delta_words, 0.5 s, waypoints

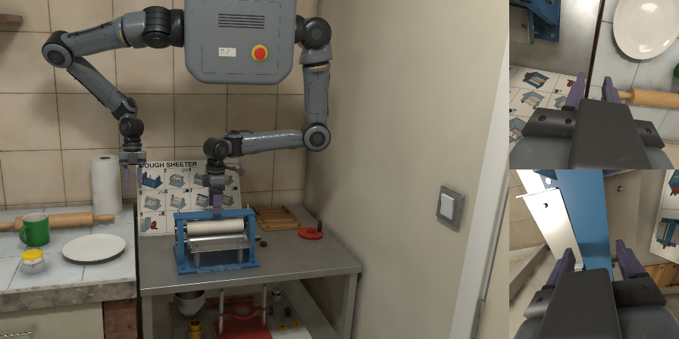R -117 579 1468, -1 100 -1, -26 0 96, 72. L -417 534 1534, 7 97 -25, -97 0 -26, 32. Base. Camera 761, 1 29 96, 100 -4 0

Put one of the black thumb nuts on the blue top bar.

R up 10 tipright 1 L up 8 tipaway 1 B501500500
